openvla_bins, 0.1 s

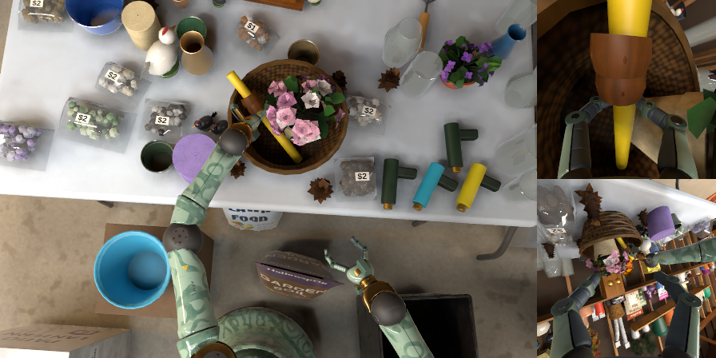R 157 145 1123, -45 -63 63, -89 37 -26, 54, tips 0 -32 97, 0 32 97. L -21 -173 1340, 35 -52 78, 76 -33 -56, 15, tips 0 12 94, 0 -14 94. Camera 1389, 0 -19 -98

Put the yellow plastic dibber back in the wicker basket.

128 128 128 128 128 128 166 128 128 128 128 128 128 129 127 131 125 128 129 2 128 128 128 128 128 128
